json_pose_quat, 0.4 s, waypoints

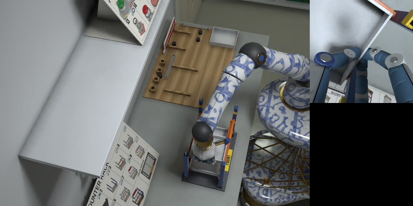R 387 401 202, -7 -6 -100, -1 100 -6, 0, tips 0 -9 146, 5 4 146, -5 4 145. Base. Camera 287 1074 1684, 21 -50 -84, -96 -28 -8
{"arm": {"position": [0.387, 0.401, 0.202], "rotation": [0.035, 0.003, -0.999, 0.030], "gripper": 0.000, "thumb": [0.000, -0.009, 0.146], "index": [0.005, 0.004, 0.146], "middle": [-0.005, 0.004, 0.145]}, "base": [0.000, 0.000, 0.000]}

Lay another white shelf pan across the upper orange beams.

{"arm": {"position": [0.390, 0.403, 0.187], "rotation": [0.026, 0.003, -0.999, 0.026], "gripper": 0.019, "thumb": [0.000, 0.011, 0.134], "index": [-0.018, -0.010, 0.126], "middle": [0.017, -0.010, 0.127]}}
